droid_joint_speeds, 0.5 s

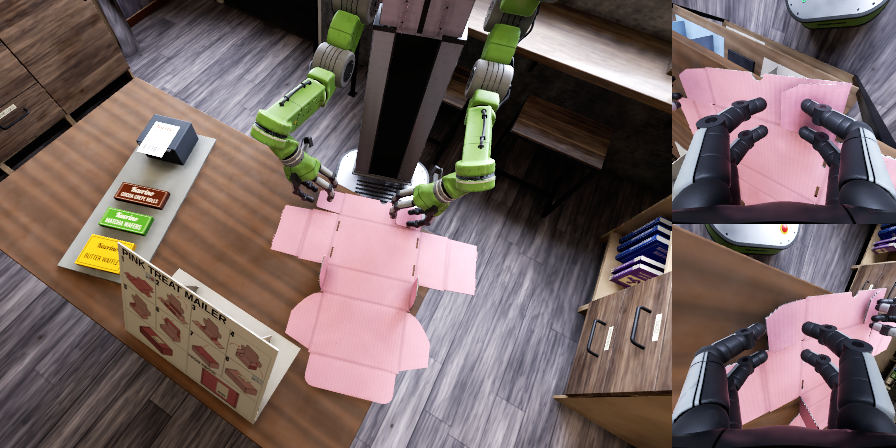R joints 15 -22 58 69 83 -142 -41, 437 -178 47, 1 45 -89, 1 89 45, 40, tips 18 -28 147, 18 28 147, -18 28 146, -18 -29 146. L joints -5 -31 73 56 66 -117 -44, 440 57 33, 0 -45 -89, 1 89 -45, 37, tips 19 26 146, 18 -27 147, -18 -27 147, -18 27 146. Torso joints 691. Base. Camera 944 -49 880, -45 -7 -89, -22 98 3

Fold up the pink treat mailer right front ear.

[0.00, 0.01, -0.01, -0.01, -0.01, 0.01, -0.01, 0.68, 0.000, 0.000, 0.000, 0.000, 0.000, 0.000, 0.000, 0.000, 0.000, 0.000, 0.000, 0.000, 0.00, 0.00, 0.00, 0.00, 0.00, 0.00, 0.00, 0.61, -0.001, 0.007, 0.003, 0.000, 0.000, 0.000, 0.000, 0.000, 0.000, 0.000, 0.004, 0.002, 0.000, 0.000, 0.000, 0.000]
